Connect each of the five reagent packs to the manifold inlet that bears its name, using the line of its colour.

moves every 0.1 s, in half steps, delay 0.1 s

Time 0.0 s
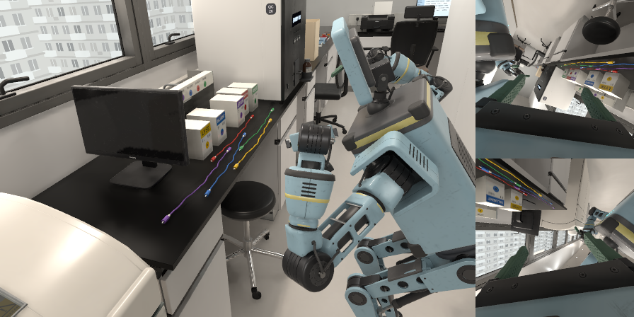C527 R602596608425528440566532432110e710614620 L545602486515539591403523507110e528652406

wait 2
L504498502502502498500
L512494505504506494500
L520490507503508490500
L526484509505512486500e496496502
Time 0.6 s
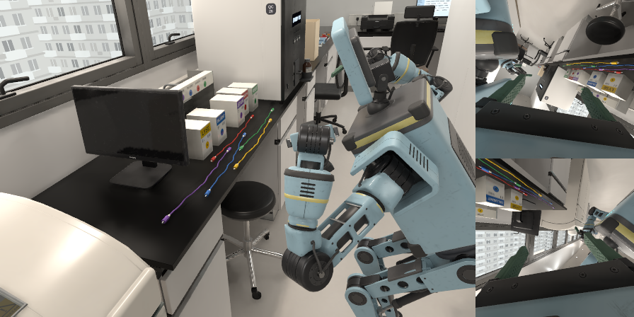C527 R602596608425528440566532432110e710614620 L546601487519537591404525510110e528652407

L533480510509514482500e498498502
L541474510509518478500e494500506
L546470508511522473500e495500510
L550462505510524467500e495502510
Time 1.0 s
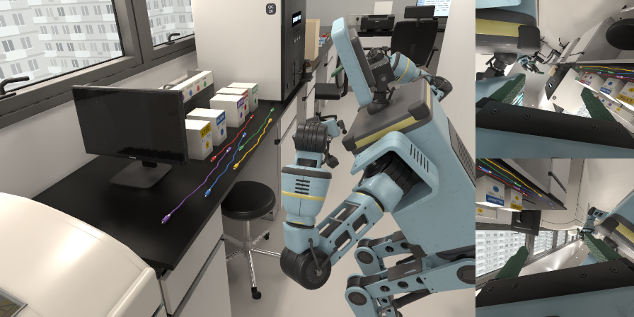C527 R602596608425528440566532432110e709614620 L553597488532529590409537521110e527652408

L552456503510526461500e493500512
L552450499510528457500e493500512
L548444496506528452500e491500510
L544436492503530446500e492494508
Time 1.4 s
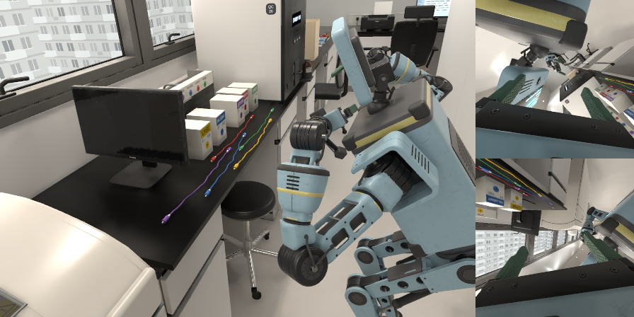C527 R602596608425528440566532432110e710614620 L566586489558508581433561542110e526651410

L536432492499528440500e494492504
L522430493493526434500e498486496
L508432498484522431500e501478484
L490434508476516425500e508468468
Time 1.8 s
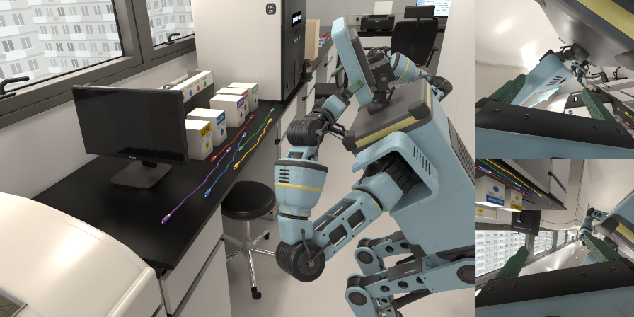C527 R602596608425528440566532432110e710614620 L572571487570480568477585548110e524649411

L473436517470510421500e514458459
L455442526468506418500e520454453
L439448529470502415500
L425452528474498415500
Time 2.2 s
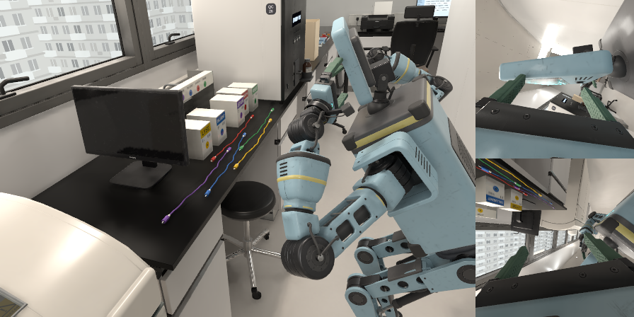C527 R602596608425528440566532432110e710614620 L565558491556457571535590526110e527640402

L415452522484494419500
L409452515496490424500
L404456511502488430500
L402464511503486436500e494478500
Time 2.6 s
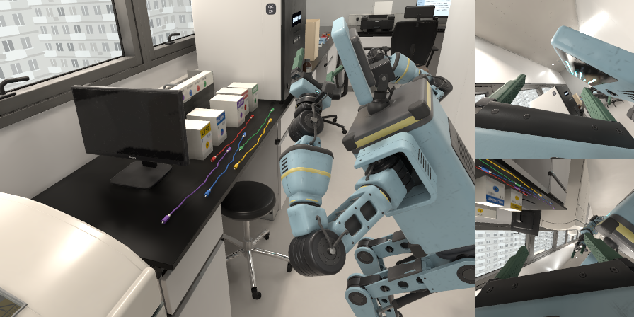C527 R602596608425528440566532432110e710614620 L546548496521441578580556521110e530632396

L407478513499484442500e487482513
L411494519493482444500e481486519
L417512526487484447500e481484519
L428530532479484449500e479484521
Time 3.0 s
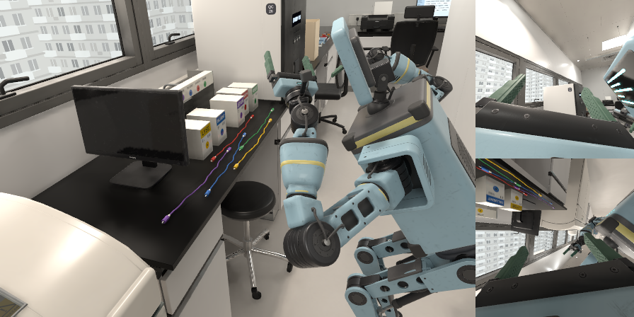C527 R602596608425528440566532432110e710614620 L528544499489440580593522529110e528628398

L438546535474486453500e481480523
L452560534468490456500e485478519
L466570534462492460500e485478519
L479576529458494464500
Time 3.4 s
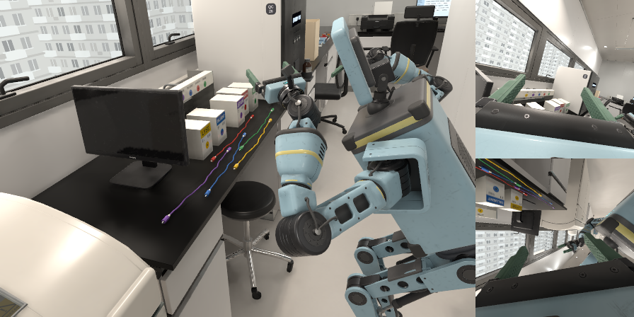C527 R602596608425528440566532432110e710614620 L514556508462470587592493538110e524624402

L491580524456496466500
L501582518452498470500
L513580511453500476500
L520576503453502478500
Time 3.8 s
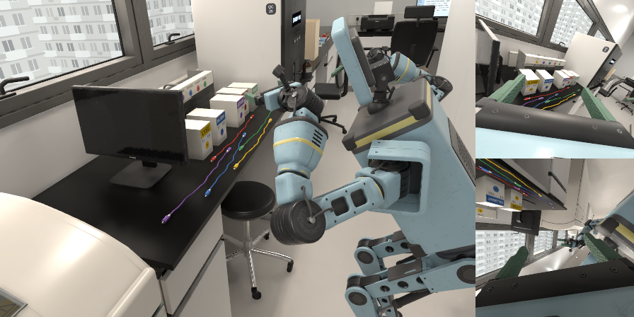C527 R602596608425528440566532432110e710614620 L512571512457506590589486544110e521618406

L524570495455504480500
L525564489455506484500
Re500500500 L527558485457506488500e497474510
L529550481461506490500e498476508
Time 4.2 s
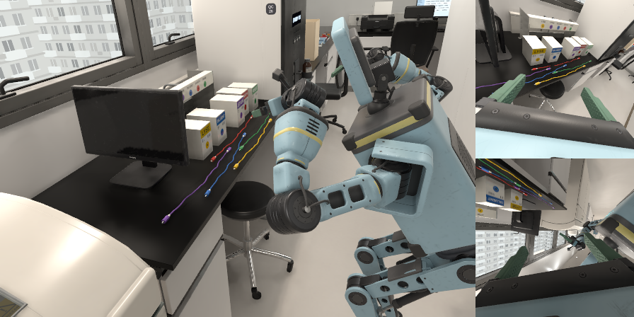C527 R602596608425528440566532432110e710614620 L518588511463545581589490545110e519614410

L527544479465506490500e498480508
L525536479470508492500e499482510
L521530479472508493500e498484508
L519524481476506495500
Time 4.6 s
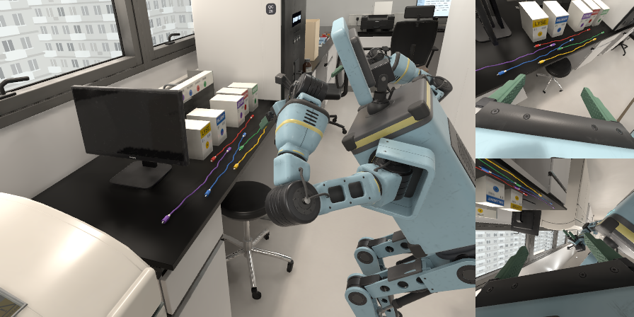C527 R602596608425528440566532432110e710614620 L523597506471567568590496542110e519609411

L515518483482504497500
L511512487486504497500
L508508492492502498500
L504504496496500500500
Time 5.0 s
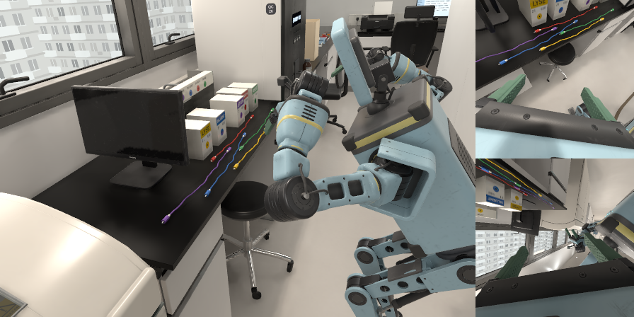C527 R602596608425528440566532432110e709614620 L526601502474576560592500540110e519607412

L500500498498500500500
L500500500
hold
hold
hold
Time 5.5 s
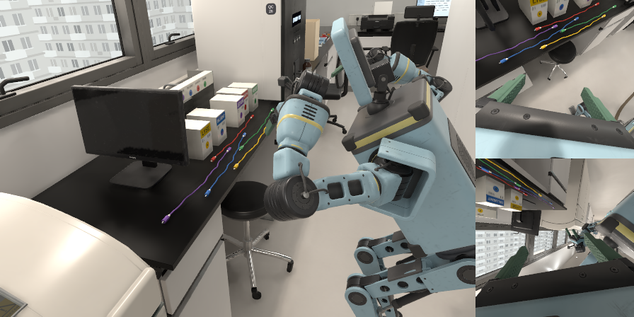C527 R602596608425528440566532432110e709614620 L527601502474577559592500540110e519606413

R498496500498500500500
R494490498494502502500
R490484497490504503500
R486476497484504503500
R482466495480504505500
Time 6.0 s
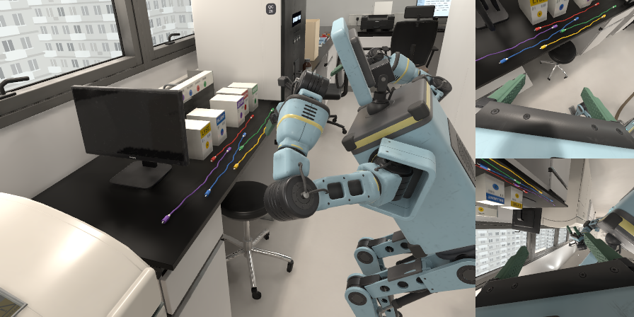C527 R601594607424525440565530430110e709614621 L527601502474577559592500540110e519606413

R480458495474504507500
R476452497468506506500
R474446497464506506500
R474438499458506506500e481506519
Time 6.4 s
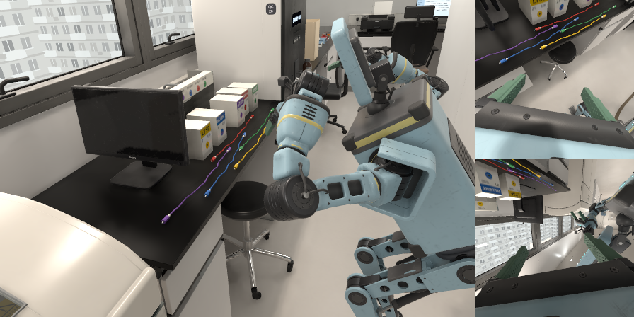C527 R596585607421510440561518423110e707614623 L527601502474577559592500540110e519606413

R474432501452506504500e477508521
R472430505448504505500e473508523
R472428509442502503500e471506523
R473428515438502501500e473504521
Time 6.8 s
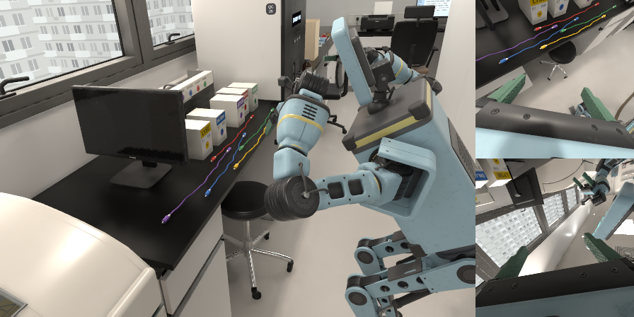C527 R590571607418486444557492418110e702615628 L527601502474577559592500540110e519606412

R473430521434500499500e471502521
R473432525430498496500e467504524
R472438531426496494500
R470446534423494492500
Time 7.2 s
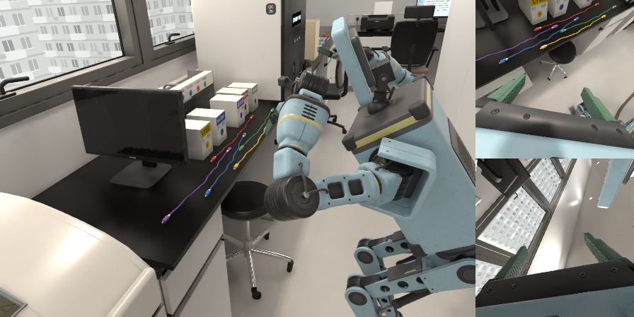C527 R583555612418462458557453432110e695616633 L527601502474577559592500540110e519606412

R464458538421492490500
R460468540419490486500
R458480538417488482500
R456494534417488480500
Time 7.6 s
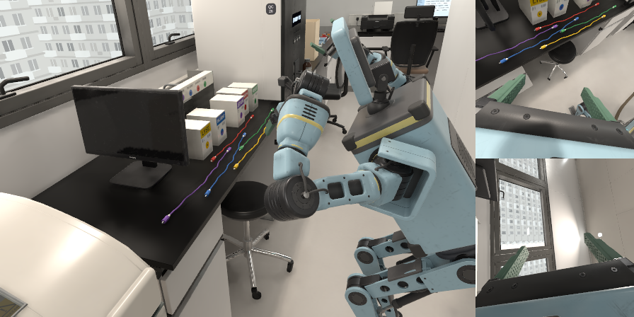C527 R576546620416449480554420475110e686616638 L527601502474577559592500540110e519606413

R455506528419490478500
R453520524421490476500
R453534516423490474500
R454546506422492470500e455490512
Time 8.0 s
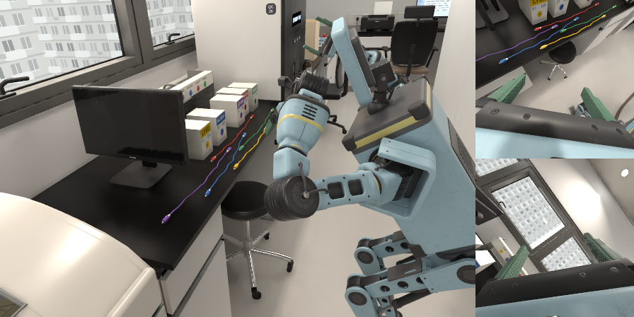C527 R566548626409458503540415533110e676615643 L527601502474577559592500540110e519606413

R458556496426494468500e456486510
R463564488432496467500
R469570482436498465500
R477572475440502463500
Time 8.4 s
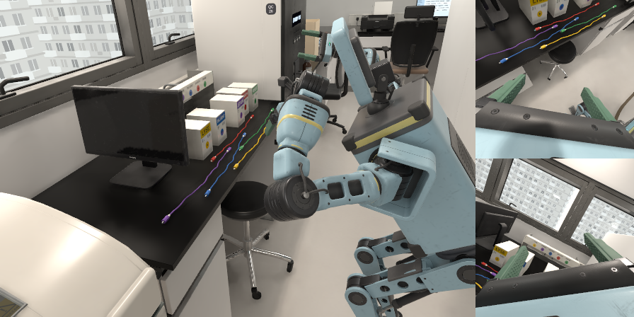C527 R557560626402486516521440577110e667613645 L527601502474577559592500540110e519606413

R486572469446504461500
R496572466452506460500
R504570466458508460500
R510566467464508462500
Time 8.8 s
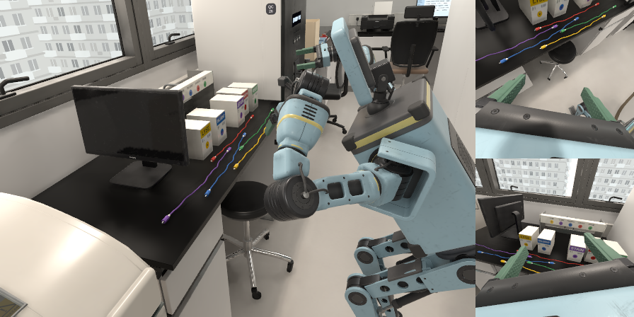C527 R554576619404521518512473595110e657610647 L527601502474577559592500540110e519606413

R516562467468510464500
R522556469474512465500
R525550473478512467500
R527544477482512469500
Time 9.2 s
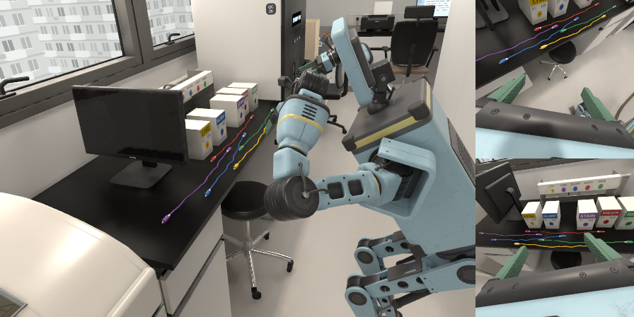C527 R558589612415549516515493599110e649607647 L527601502474577559592500540110e519606413

R527538481487510473500
R527532483491510476500e478494499
R525524487493508478500e472496497
R521520489495508482500e478494497
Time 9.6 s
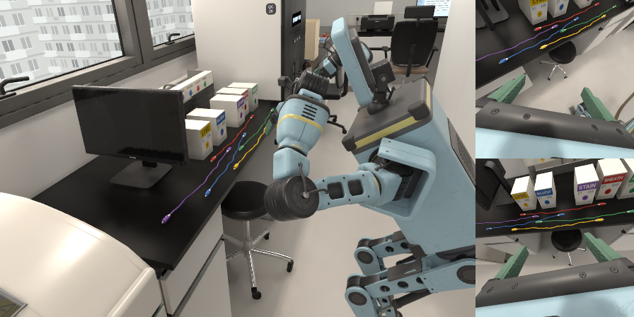C527 R564597607428567517523500597110e644604646 L527601502474577559592500540110e519606413

R518516493497508486500
R516512495497506488500
R510506495498502492500
R504502498
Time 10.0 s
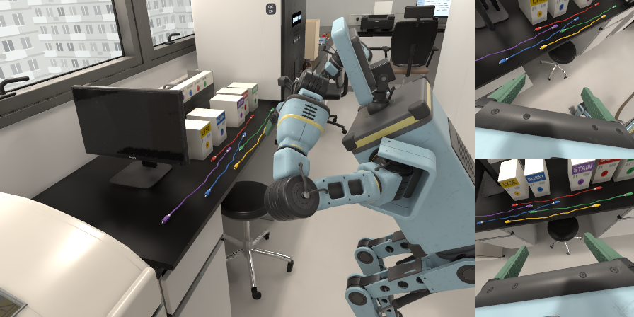C527 R568601605437576518528500596110e641603646 L527601502474577559592500540110e519606412

R502502500
hold
hold
L492506506500504500500
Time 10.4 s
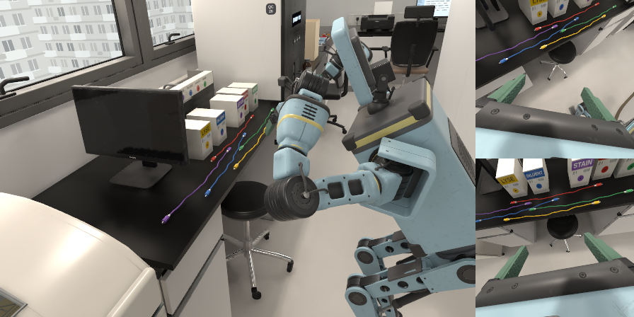C527 R569601605438576518528500596110e641603646 L527601502474577559592500540110e519606412

L483514515500508500500
L465526528500512500500
L452538538500518500500
L442546547500524500500
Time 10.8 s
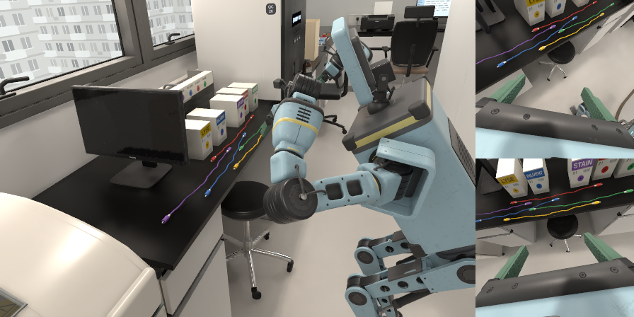C527 R569601605438576518528500596110e641603646 L524603504477577560593500536110e518609414

L437550551502526500496
L437552557502524502500
L443552561500522502476e482528541
L464550572500516500500
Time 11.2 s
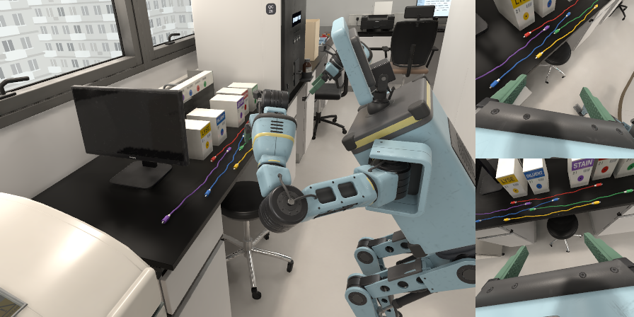C527 R569601605438576518528500596110e641603646 L510615517490576564599500516106e514619419

L486546583500510500460
L511538590502502502468
L529532591502498502464
L543524588
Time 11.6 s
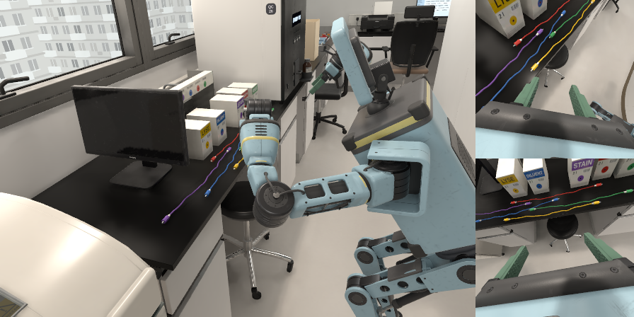C527 R569601605438576518528500596110e641603646 L505624532496576564600500507060e510623433

L550516586500502500489e490494575
L552506577502506500500
L549502566502508500500
L536500544502508500500
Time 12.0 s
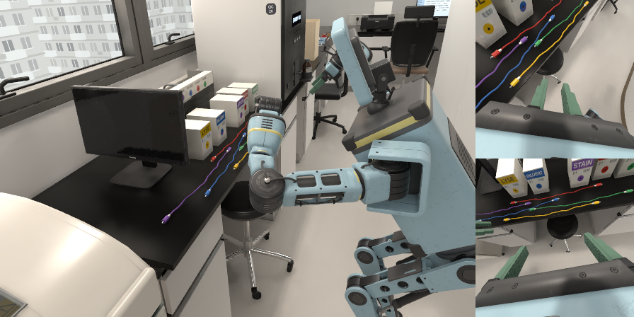C527 R569601605438576518528500596110e641603646 L516629553496576565600500506028e508623449

L523498527500506500500
L511498511
L504500504
hold
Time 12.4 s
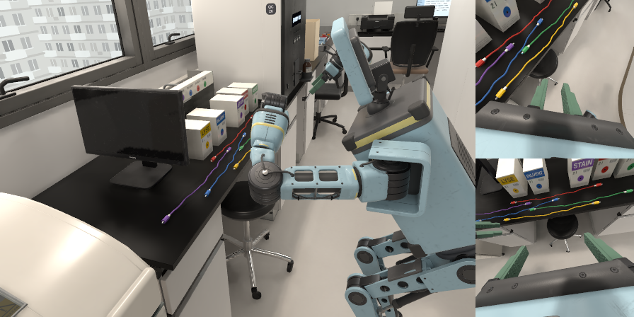C527 R569601605438576518528500596110e641603646 L522628560499576565600500502028e508622457

hold
B500499500
B502497500
B504494501
B505490501
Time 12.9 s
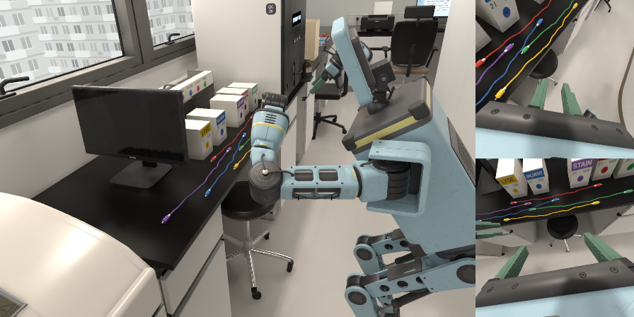C527 R569601606438576518528500596110e641603646 L522628561499576565600500502028e508622457

B506486502
B508483502
B510480503
B512477503
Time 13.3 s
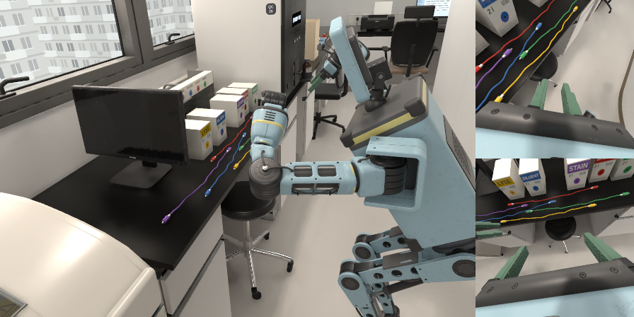C527 R568601613438576518528500596110e640603653 L522628567499576565600500502028e508622463

B514475503
R500500502 B515473503
B515470504
B516468504
